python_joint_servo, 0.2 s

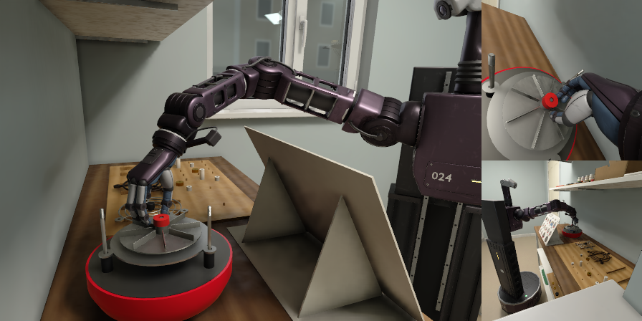R joints -31 114 12 81 112 -36 9, 512 -482 139, 1 6 -100, 99 -17 0, 26, tips 13 21 104, 20 60 105, 5 59 105, -9 34 56, -18 32 50. Torso joints 634. Base. Camera 892 -107 375, -85 -46 -25, -48 88 2
arm.servo_j([-0.546, 1.986, 0.207, 1.416, 1.956, -0.626, 0.150])
arm.gripper.move(0.026)
arm.move_thumb(0.013, 0.021, 0.104)
arm.move_index(0.020, 0.060, 0.105)
arm.move_middle(0.005, 0.059, 0.105)
arm.move_ring(-0.009, 0.034, 0.056)
arm.move_little(-0.018, 0.032, 0.050)
torso.move(0.634)
base.move(0.000, 0.000, 0.000)

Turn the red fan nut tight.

arm.servo_j([-0.580, 2.054, 0.204, 1.457, 1.937, -0.578, 0.251])
arm.gripper.move(0.025)
arm.move_thumb(0.013, 0.020, 0.104)
arm.move_index(0.020, 0.058, 0.105)
arm.move_middle(0.005, 0.058, 0.105)
arm.move_little(-0.018, 0.033, 0.049)
